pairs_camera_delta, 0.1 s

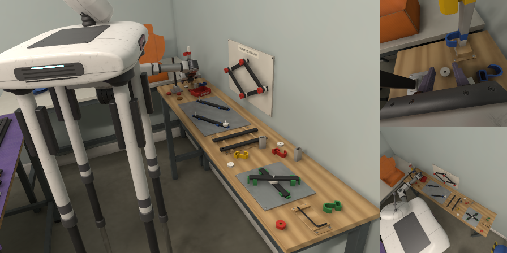R -26 -300 2023, -19 26 95, 94 -24 25, 42. Base. Camera 723, -9 -88 -47

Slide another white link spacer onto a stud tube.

position x=-2 y=+14 z=+16 | base forward=+0 left=+0 turn_left=+0.0
